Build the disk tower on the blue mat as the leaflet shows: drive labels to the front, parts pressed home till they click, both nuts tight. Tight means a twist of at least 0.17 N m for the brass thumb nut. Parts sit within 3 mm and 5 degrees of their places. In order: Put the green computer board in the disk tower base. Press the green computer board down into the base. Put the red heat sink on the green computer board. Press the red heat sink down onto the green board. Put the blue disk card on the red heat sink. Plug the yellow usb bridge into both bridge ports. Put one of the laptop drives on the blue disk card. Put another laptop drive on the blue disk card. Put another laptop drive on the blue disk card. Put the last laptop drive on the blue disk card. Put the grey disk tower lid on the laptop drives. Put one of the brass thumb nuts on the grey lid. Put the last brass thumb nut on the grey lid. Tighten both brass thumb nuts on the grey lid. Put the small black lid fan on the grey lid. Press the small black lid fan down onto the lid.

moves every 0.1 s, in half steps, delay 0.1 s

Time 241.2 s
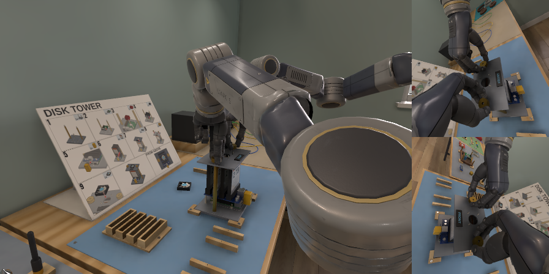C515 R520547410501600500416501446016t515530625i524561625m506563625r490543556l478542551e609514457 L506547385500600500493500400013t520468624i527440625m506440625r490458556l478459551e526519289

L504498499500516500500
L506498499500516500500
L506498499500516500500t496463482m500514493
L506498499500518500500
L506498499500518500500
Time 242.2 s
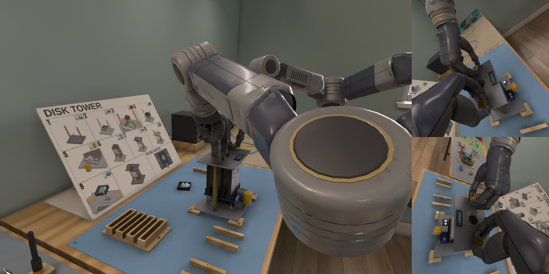C515 R520547411501600500416501446017t515530625i523561625m506563625r490543556l478542551e609514457 L507547385500600500470500405013t519468624i526441625m506438625r490457556l478459551e526518293

Rt500511497i499496499m500495498 Lt498479493i497509497m500511496
Rt500501500i500499500m500499500 Lt501498500i500498501m499503500
Rt500499500i500501500m500501500 Lt502501500i500496501m499500500
Rt500498500i500503500m500502500 Lt502502499i501495500m500499499
Rt500498500m500503500 Lt501503499i500495500m500497499
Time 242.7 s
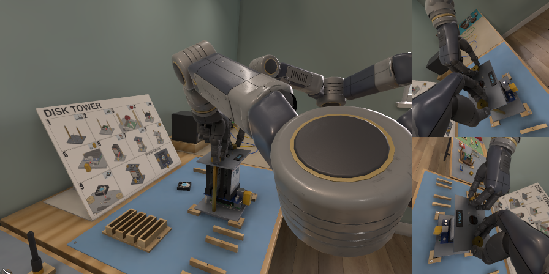C515 R520547410501600500416500446020t515528625i523562625m506565625r490543556l478542551e609514457 L507547385500600500469500405017t519470625i526440625m506436626r490457556l478459551e525517293

Rm500502500 Li500496500
Rm500500499 Lt500502500
Rm500499500r500500501l500500501 Lt499501500i500498500m500501500r500502502l500501502
Ri500501500r500498504l501498503 Lt497500501i499498500m500501500r500501504l501503503
Rr500499503l501498505 Li498499500m501500500r500503505l501502505
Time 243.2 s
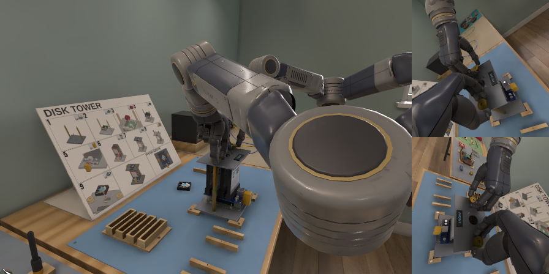C515 R520547410501600500416501446024t515527625i523565625m506566625r490542557l478541552e609514457 L507547385500600500469500405024t518473624i526435625m506434625r490459558l478460553e525517293

Ri500501500r500498506l500499503 L502498500t497500500r500501506
Ri500501500l500500502
Rt500500499r500500504l500500502 Lt499500500r500499503l500500502
R502498500t500498499i500503500m500503500r500500502 L502498498t499502500i500497500m500498500r500500502
R502496500r500500502l501500502 L502496498r500500502l500500502
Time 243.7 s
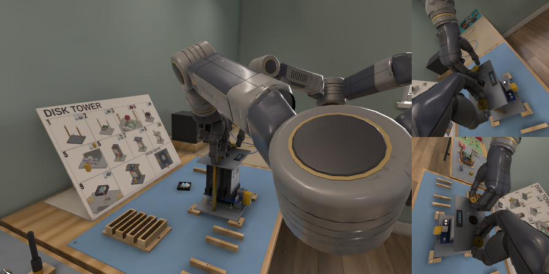C515 R520547410501600500416501446024t515527624i523566625m506566625r490541564l478540557e609514457 L507547385500600500469500405024t515473624i524434625m507434625r490459564l478461557e525517293

R502494500t500498500r500500502 L502494500m500498500
Rl500500502 L500496502r500500501l501500502
R502496500500494500500r500500501l500500501 L500496502500494500500
R502498500500482500500l500500501e494492499 L500498500500482500500
R502498500500468500500 L502500498500468500500
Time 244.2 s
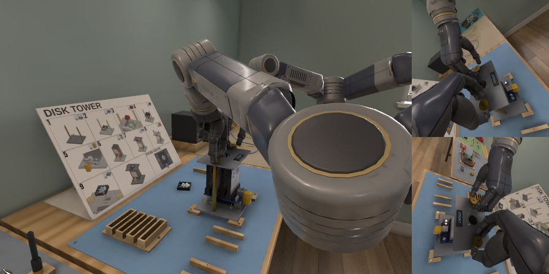C515 R520546411501600500419501441029t515524624i523568625m506569625r490540566l478540559e608513457 L506546385500600500475500403028t515475624i524431625m507431625r490460566l479461560e525517293

R502498500500454500500 L502500498500452500500
R502498498500450500500 L502498498500448500500e504504477
R502498498500458500500 L502498500500458500500
R502500500500472500500 L502500500500472500500
R502504500 L504504499
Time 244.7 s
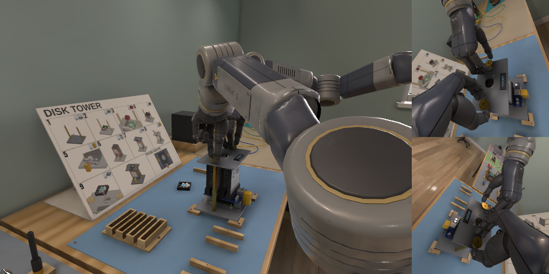C515 R520546411501600500445501417029t515524624i523568625m506569625r490540566l478540559e603512455 L506546385500600500512500401028t515475624i524431625m507431625r490460566l479461560e527519288

R502504500 L504504497500496500500
R502502500500500500500
hold
hold
Rt500505500i500496500m500495500 Lt500495500i500504500m500505500
hold
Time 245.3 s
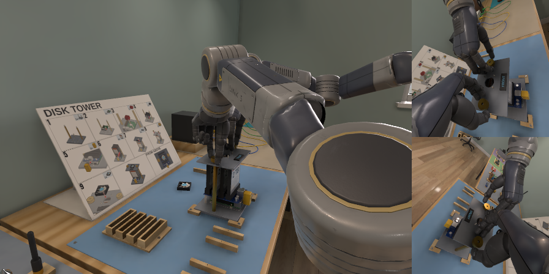C515 R520547411501600500447501415029t515525624i523568625m506569625r490540566l478540559e602513454 L507547385501600500515500401028t515475624i524431625m507431625r490460566l479461560e527519287

Ri500496500m500495500 Li500504500m500505500
Rt500499500i500495500m500495500 Lt500501500i500504500m500505500
Rm500495500 Li500504500m500501500
Ri500495500m500500499 Li500505500
Ri500495500m500501499 L502500500t500499500i499500500m500502499
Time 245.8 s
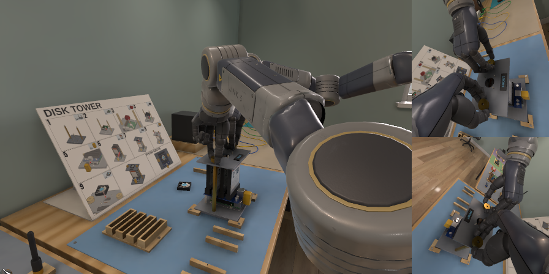C515 R519547411501600500447500415021t515526624i523562625m506562626r490540566l478540559e602513454 L507547385501600500515500401020t515473624i524437625m507436626r490460566l479461560e527519287

Rt500504500i500499500m500497499 Lt501492498i499503499m500505498r500500499l500500499
Rt501510498i499497498m500493498r500500498l501500499 Lt501486497i499505498m499508497r500500497l500500497
Rt501512497i499495498m500492498r500500497l501500497 Li499506498l501500497
Rt501513496i499494497m500492497 Li499506498r500500497
Rt501512497i499494498r500500497l501500498 Lt501487496m500507497r500500497l501499497
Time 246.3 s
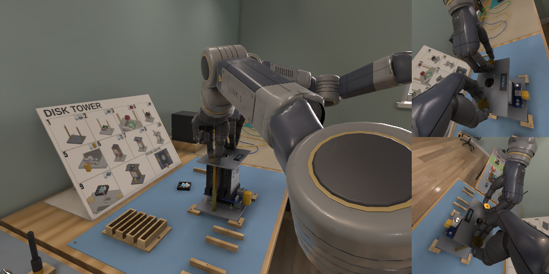C515 R520547411501600500447501415018t515529624i524560625m506562626r490540564l479540557e602513454 L507547385501600500515500401017t515470624i524438625m506438625r490460563l479461557e527519288

Rr500500497l501501498 Li499506498
Rl500500498 Lm500508497r500500497l500500498
Rr500500497l500500498 Lt501486496r500499497l500500498
Rt501518494i499491497m499489495l500500498 Lt502479493i498510497m499511496l500500498
Rt503526490i498487495m499485493r500501497l500501498 Lt503469487i497515494m499516493r500499498l500499498
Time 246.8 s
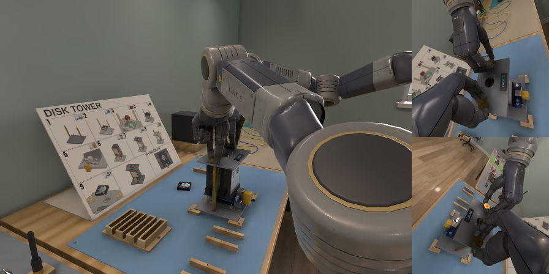C515 R520547411501600500447501415016t515529624i524560625m506561625r490540559l479540553e602513454 L507547385501600500515500401016t515470624i524439625m506439625r490459558l479460553e527519288

Rt503527490l500501498 Lt503467486i497516494m499517492r500499498
Ri497486495m499484493r500501498 Lt504466485i497517494m500517492l500499499
Rr500501498l500501499 Lt504466485r499499499l500499499
Rl500501499 Lt504465484i497517493m500518491r499499499
Li497518493l500499499
Rt503527489i498487495r499502499 Lt504463483r500499499
R502498500500504500500 L502498498500504500500t504462481i497519492m497519490
R502498500500510500500 L504498497500512500500
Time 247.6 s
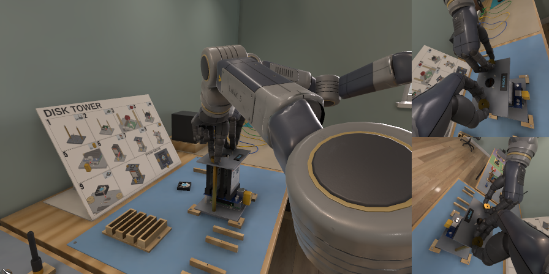C515 R520547411501600500447501415016t515529624i524559625m505561625r490542556l478542551e602513454 L506547385501600500515500401016t515470624i523439625m508439625r490458556l478458551e527519288

R504498499500514500500 L504498499500516500500
R504498499500518502500 L504498499500518500500t503462482i498519492
R504498499500518500500e509498506 L504498499500518500500
R502498500500518500500t504530488i496486494m500482491 L504498499500518500500
R502498500500518500500t506534485i496484493m500480490 L504498499500518500500
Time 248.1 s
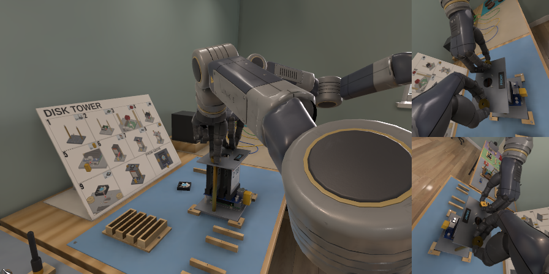C515 R520547411501600500437500423015t513530624i525559625m506561625r489543556l478542551e605513455 L506547385501600500502500400015t518470624i524439625m509439625r490457556l478458551e527519289

R502498500500518500500t507537483i496482493m499478489 L506498499500518500500
R504498499500516500500t508538482 L506498499500518500500
R504498499500516500500t508536484i496484493m496479489 L506498499500520500500
R504498497500518500500t508531487i496485494m503484492 L506498499500520500500t497462481m497517491e495490509
R502498498502518500500t509531487i495484493 L506498499500520500500
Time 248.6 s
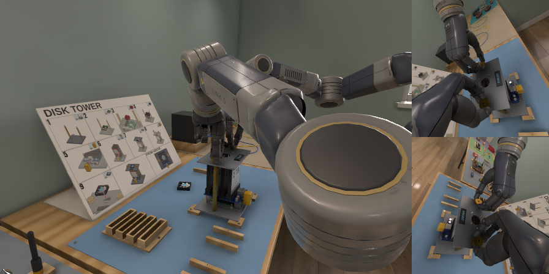C515 R520547411501600499424500435012t511531623i525559625m500557624r489543556l478542551e608514457 L506547385501600500484500401015t521470624i524439625m508441625r490457556l478458551e526518291

R502498498502518500500t510535484i495482492m504484491 L506498499500520500500t494461481i497519492m497516492
R504498497500518500500t509537483i495479491m499482490 L504498499500518500500
R505500495500516500500t509537482i496478490 L502498500500518502500
R505498495500516500500i494478490m502486492e503494504 L502498500502518502500
R505498493500514500500i490477489m504490494 L504498499502518500500t492462481i496518492m499515492
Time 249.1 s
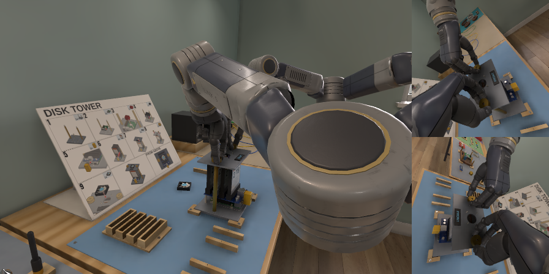C515 R519547412501600500415501447009t512532623i529559625m501552622r489543556l478542551e609514457 L506547385500600500470500405014t522469624i525439625m506442624r490457556l478458551e525516293

L504498499500520500500
Rt510532484i488474487m502491495 L504498499500516500500t490462481i495517493
Ri490471486m500493496
hold
Rt512532484 L502498500
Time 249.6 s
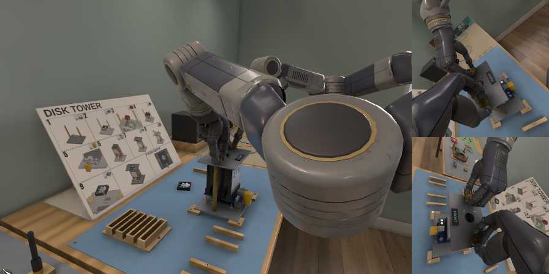C515 R519547412500600500412500453007t511535622i527563626m505551621r489543556l478542551e610513458 L506547385500600500458500409013t522469624i525439625m506442624r490457556l478458551e525516296

R506498487i495470486m500497498 Lt489462481m499514493
R506494487t507519493i498483494m500499500 L500494500t494478492i498510496m500508496
R505484485t500502500i500498500m500501501 L500484500t499498500i500501500m500501500
R506474487t499499500i500501500m500503501 L500474500t500502500i500499500m501499500
R504468489t500498500i500502500m500504501 L502466502t499502500i500498500m500497500
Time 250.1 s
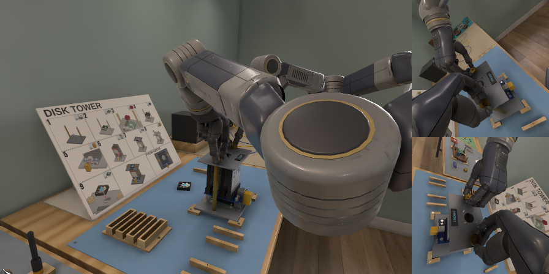C515 R519545412501600500412501453009t512533623i523565627m506549621r489543556l478542551e609512458 L506545385501600500457500409016t523471624i525438625m506442625r490457556l478458551e524515296

R506472491t500496499i500503499m500505500 L502474500t499503500i500496500m500495500
R504488497t501490501i500508500m500516503r500498504l501498503 L502488498t497507500i500492500m500489500r500501502l500501501
Rt502491501i500506499m500517503r500499503l500499503 Lt495506500i499493500r500502506l501502505
Ri500503499m500513503r500498507l501498505 Lt495503500m500493501r500501505l500502504
Rt502498501m500506501r500499504l500499503 Lt496501500r500501503l501502506
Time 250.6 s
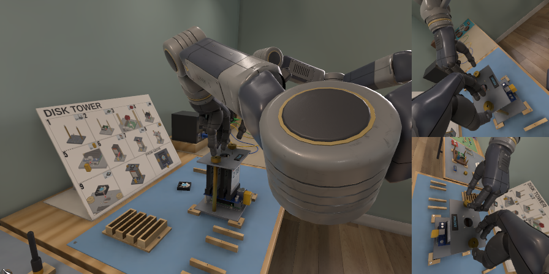C515 R520542411501600500412501453030t513524623i523571626m506566624r490542559l478541554e608510458 L507542385500600500457500409031t518477624i524430625m506431625r490459560l478460554e524513297

Rt501499501m501503501r500500504 Lr500502503
Rr500500502l500500502 Lr500502503l501500504
R502498500500496500500t501502500r500499503l501500503 L502500498500498500500t499497500i500501500m500501500r500500504
R502500500500488500500t501508499i500497500m500497500r500499501l501500502 L502500500500490500500t500491499i500503500m500504499r500499501l500499500
R502500498500480500500t501502500i501500500m500499500r500500502l501500502 L502502500500482500500t500498500i500501500m500502500r500499502l500500501e501502486
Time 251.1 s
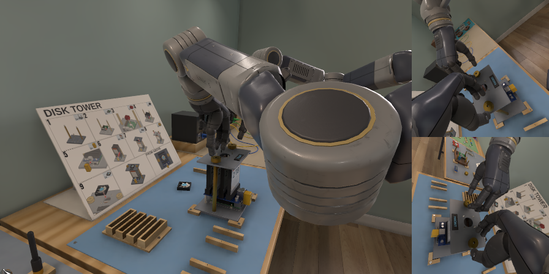C515 R520542411501600500413501450032t515524624i523571625m507570625r490540565l478539558e608510458 L507542385500600500459500409031t515476624i524430625m506430625r490460565l479461559e524513296

R502502498500470500500t501508499i500497500m499496499r500500499l501500500 L502502498500474500500t501492498i499505499m500505498r500499499l500500499
R502502500500464500500t500497500i500499500m500501500r500500501l500500501 L502502498500468500500t500503500i500500501m501499500r500500501l500501500
R502502500500462500500m500501500e484496493 L502502498500466500500i500499501
R502502500500464500500 L504502497500466500500t499505501i500498500
R502502500500466502500 L502502498500464502500
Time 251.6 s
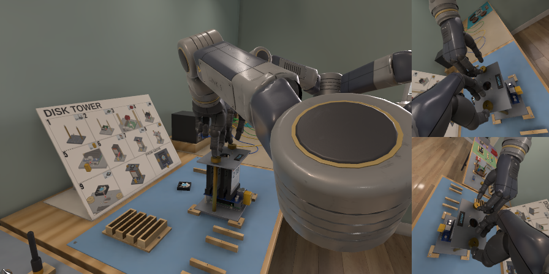C515 R520542411501600500432501427028t515526624i524569625m506569625r490540566l478539560e606511457 L506543385501600500485500401027t515474624i524431626m507431625r490460566l478461559e525515291

R502502500500470502500 L502502500500466502500
R502506498500478500500 L504502499500470500500e500500490
R502512500500488500500 L504504499500476500500
R502520500 L502506500500484500500
R502518500 L502512500500492500500
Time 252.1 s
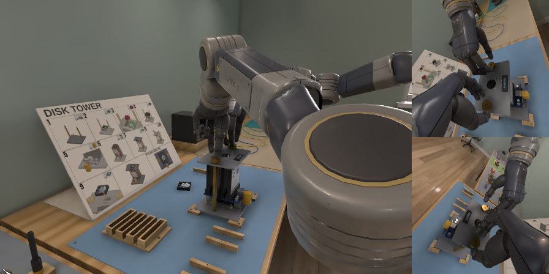C515 R520545411500600500448500414029t515525624i524569625m506569625r490540566l478539560e602511455 L507544385500600500513500401029t515475624i523431625m507431625r490460566l478461559e526516287

R502510500 L502518498500496500500
L502518498
hold
hold
Rt500502500i500498500m500498500 Lt500497500i500502500m500503500
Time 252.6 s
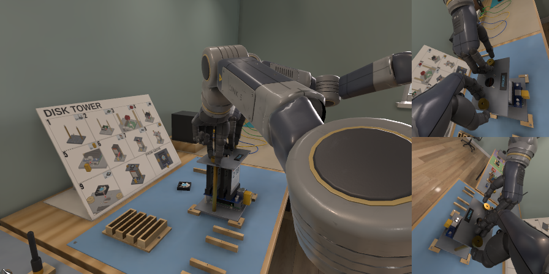C515 R519547411500600500448500414029t515525624i524569625m506569625r490540566l478539560e603513454 L506547385500600500515500401029t515475624i523431625m507431625r490460566l478461559e527518287

Rt500504500i500496500m500496500 Lt500495500i500504500m500504500
Lm500504500
Ri500496500m500496500 Lt500496500i500504500m500504500
Rt500503500i500496500m500496500 Lt500501500i500504500m500504500
Ri500496500m500496500 Li500504500m500505500
Rt500498500i500496500m500501500 Lt500496499i500501499m499501499
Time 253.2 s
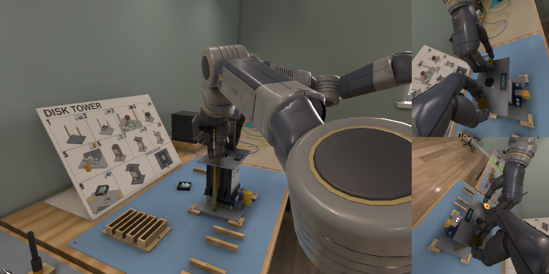C515 R519547411500600500448500414020t515528624i524563625m506563625r490540566l478539560e603513454 L507547385500600500515500401020t515473624i524437626m507437625r490460566l478461559e527518287

Rt500502500i500499500m500499500 Lt501488497i500504498m499504498r500500498l501499498
Rt501510497i499496498m500495498r500500498l501500498 Lt502482495i499507498m499506497r500500497
Rt501514497i499495498m500494498r500500497 Lt502482495i499508498m500508497r500500497l501499497
Rt501512497l501500497 Lr500500497
Ri499494498m499494498r500500497 Li498509497m500509497r500500497l500500498
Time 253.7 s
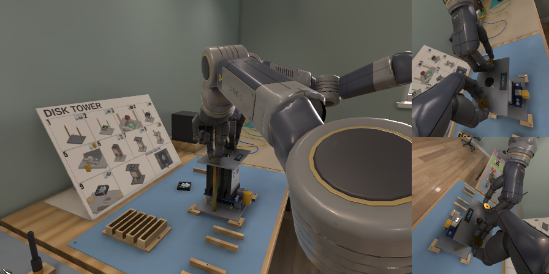C515 R520547411500600500448500414018t515530624i524562625m507563625r490540564l479539558e603513454 L507547385500600500515500401017t515469624i524437625m506438625r490460563l479460557e527518287

Rr500500497l501500498 Lr500500497l500500498
Rr500500497l500500498 Lr500500497l500500498
hold
Rt500512497r500501497l500500498 Lt502480493i499510497m499509496r500499498l500499498
Lt504468486i498516494m499515492
Rr500501497l501501498 Lt505463482i497518493m499518491r500499498l500499498
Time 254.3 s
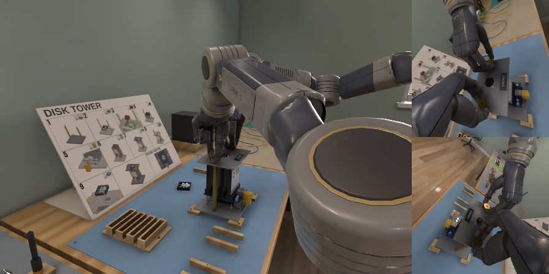C515 R520547411500600500448500414017t515530624i524561625m506562625r490540560l479540554e603513454 L507547385500600500515500401017t515470624i523438625m506438625r490460559l479460553e527518287

Lt505462482i497519493r499499499
Lt505463482r499499499l500499499
Rr500501499l500501499 Lr500499499
Lm500518491r500499499
hold
Rr499501499l500501499
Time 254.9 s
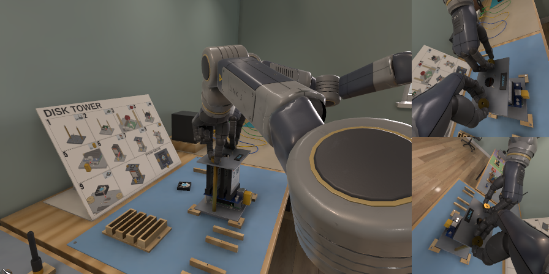C515 R520547411500600500448500414017t515530624i524561625m506562625r490542557l479541552e603513454 L506547385500600500515500401015t514469624i525439625m507438625r490458556l478458551e527519287

L504498499500506500500
L504498499500514500500
L504498499500516500500
L504498499500516500500
L504498499500518500500
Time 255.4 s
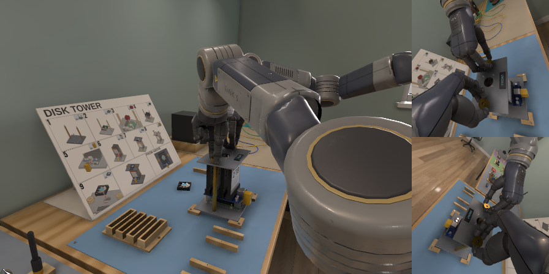C515 R520547411500600500448500414017t515530624i524561625m506562625r490543556l478542551e603513454 L506547385500600500508500400015t516469624i525439625m508438625r490458556l478458551e527518287

L506498499500518500500
L506498499500518500500
L506498501500518500500
Rt501515495i499493498m500493497 L506498499500518500500
Rt501517495m500492497 L506498499500518500500i495519492m497516492r500499500e495490509
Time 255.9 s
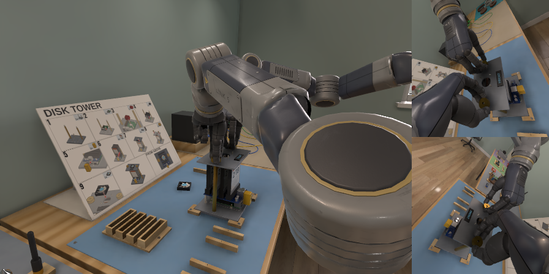C515 R519547411500600500448500414017t515530624i524561625m506562625r490543556l478542551e603513454 L506547385500600500493500400015t519469624i525438625m508439624r490458556l478458551e526518289

Ri499492498 L508498499500518500500
L506498499500518500500
L504498499500516500500
L504498499500516500500t498463482i499521491
L504498499500518500500
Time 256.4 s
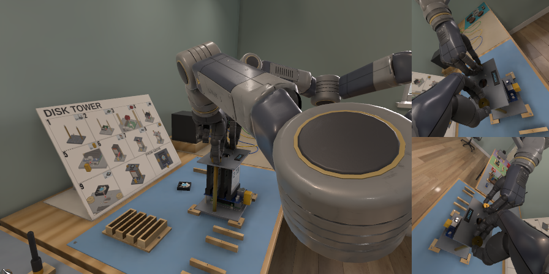C515 R520547411500600500448500415017t515530624i524561625m506562625r490543556l478542551e603513454 L506547385500600500478500403014t520468624i521437625m505441624r490457556l478458551e525516291

L504498499500518500500t496463482m500514493
L504498499500516500500
L504498499500516500500t494464482
L504498499500518500500
L502498500500518500500
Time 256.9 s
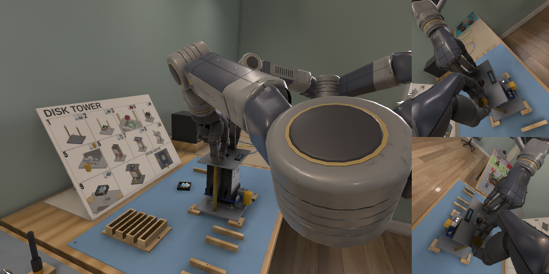C515 R520547411500600500448500414017t515530624i524561625m506562625r490543556l478542551e603513454 L506547385500600500462500407013t521467624i525437625m504441624r490457556l478458551e525515295

L504498499500512500500t492465482
hold
L504498499
Lt490465482
Rt501514496i498494498m500494498 Lt494471487i497517494m501512494
Rt500506499i499498499m500498499 Lt496489496i499507498m501505498
Rt500499500i500501500m500501500 Lt500501500i500499500m500499500
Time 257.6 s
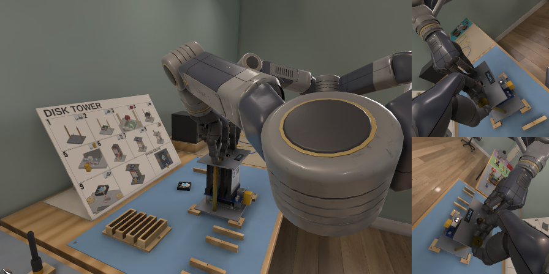C515 R520547411500600500448500415017t515530624i524561625m506562625r490543556l478542551e603513454 L506547385500600500456500410012t522467623i525437625m504441624r490457556l478458551e524515296

Rt500498500i501502500m500502500 Lt500502500i499498500m500498500
Rt500498500i501502500m500502500 Lt499502500i499497500m500497500
Ri500502500 Lt499502500i500497500m500497500
Rm500501500
Lt499501500i500501500
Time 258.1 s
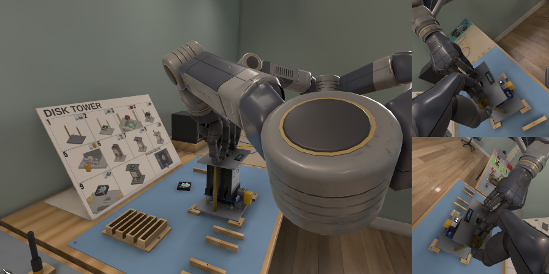C515 R519547411500600500448500414023t515526624i524564625m506564625r490543556l478542551e603513454 L507547385500600500456500410021t522471624i525433625m504437624r490457556l478458551e524515296

Li500501500
Lt497501500m501499500r500500503l500500502
Rt500501500i500502500m500501500r500499501l500499501 Lt495501501i499500500m502498501r500502506l501502505
Rr501497503l500500503 Lt495501501r500501504l500501503
Rm500501500r500498506l500499504 Lt496501500m501498500r500503504l500502505
Lt498500500m501499500r500502504l500501504
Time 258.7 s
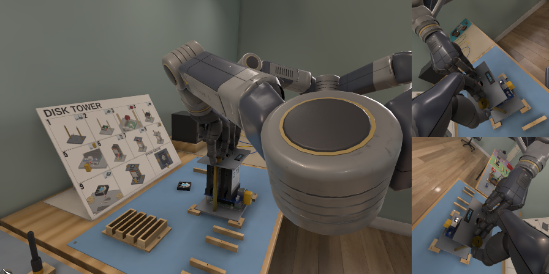C515 R520547411500600500448500414024t515527624i524566625m506566625r490540558l478542553e603513454 L507547385500600500456500410023t517473625i524434625m505435625r490458561l478460555e524515296

L502500498l501501503
Rr500500502l500500501
Lr500499501l501500501
Lr500499501l500500501
Rl501499501
Rt500498500i500503500m500503500 Lt499503500i500497500m500497500
R502496498 L502496500
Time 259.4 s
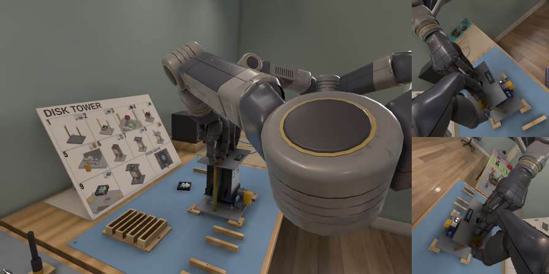C515 R520547411500600500448500414024t515527624i524566625m506566625r490540563l478541556e603513454 L506547385500600500456500410023t516473624i524434625m506434625r490460566l479461560e524515296

R502494500l500499501 L502494500
Rr500500502
Rl500500502 L504496499500492500500
L504498499500476500500e501500482
Rr500500501l501500501 L502500498500456500500
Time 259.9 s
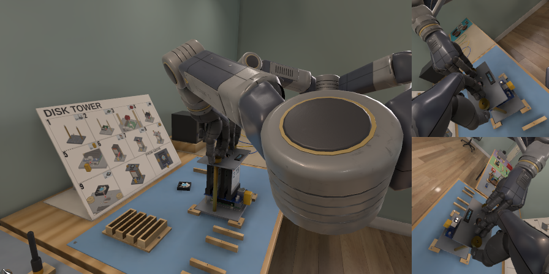C515 R519546411500600500448500414029t515525624i524569625m506569625r490540565l478540558e603512454 L507547385500600500460500408029t515476625i524431625m506431625r490460566l478461560e524515294

R504498497500498500500 L502498498500436500500
Rl501499501 L504498499500432500500
R502498500 L504498499500442502500
L502500500500462502500
R502504500 L502502500500482500500
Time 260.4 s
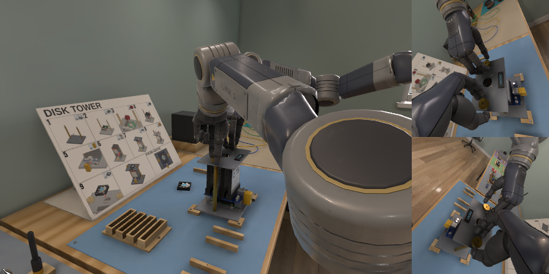C515 R520546411500600500449500414029t515525624i524569625m506569625r490540566l479539559e602512454 L507547385500600500508500400029t515476625i524431625m506431625r490460566l478461560e526517287

L502504500
hold
hold
Rt500504500i500497500m500497500 Lt500495500i500503500m500503500
Rt500505500i500495500m500495500 Lt500494500i500505500m500505500
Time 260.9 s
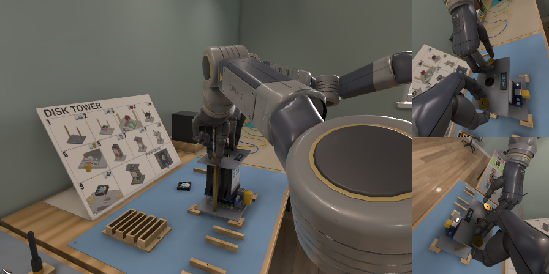C515 R520547411500600500449500414029t515525624i524569625m506569625r490540566l479539560e602513454 L507547385500600500516500401029t515475625i524431625m506431625r490460566l478461560e527518287

R502500500t500505500 Lt500494500i500505500m500505500
Rt500502500i500495500m500495500 Lt500495500i500505500m500505500
Rt500499500i500495500m500495500 Lt500500499i500501500m500505500
Ri500495500m501500500 Lt500498500i500501500m500501500
Rt500504499i499499500m500498499 Lt501491497i499504498m500503498r500500499l500500499
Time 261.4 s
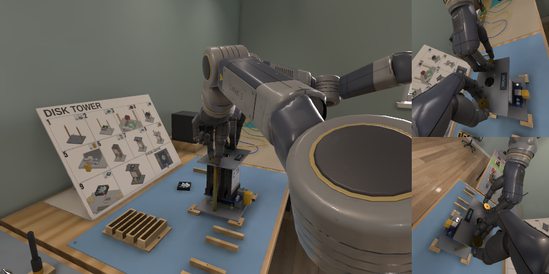C515 R520547411500600500449500414020t515528625i524562626m506563626r490540566l479539560e603513454 L507547385500600500516500401020t515471625i524436626m506437626r490460566l478461560e527518287

Rt501513497i499497499m500496498r500501499l500500499 Lt502484496i499508498m500506497r500500497l501500497
Rt501516496i499495498m499493498r500500497l500500497 Lt502480493i498510497m499508496
Rm500493497l501500497 Lt502481494r500500497l501499497
Ri499494498r500500497 Lm500508497r500500497l501500498
Rm500493497r500500497l501501497 Lm500508497l500500498
Li499510497r500500497l500500498
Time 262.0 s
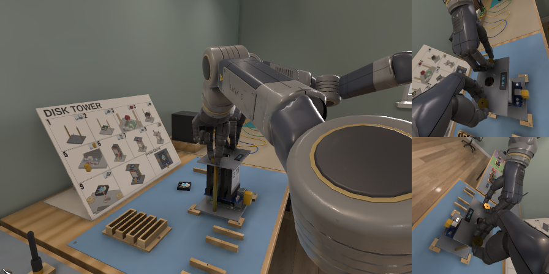C515 R520547411500600500449500414017t515530624i524561625m506563625r490540563l479539557e603513454 L507548385500600500516500401017t514469624i524437625m506438625r490460562l479460556e527518287

Rr500500497l500500498
Rr500501497l500500498 Lr500499497l500499498
Lt503478492i498511496m500509496l500499498
Lt505465484i497518493m500516492
Rr500501498l500501499 Lt507456475i496523490m499521489r499499499l500499499
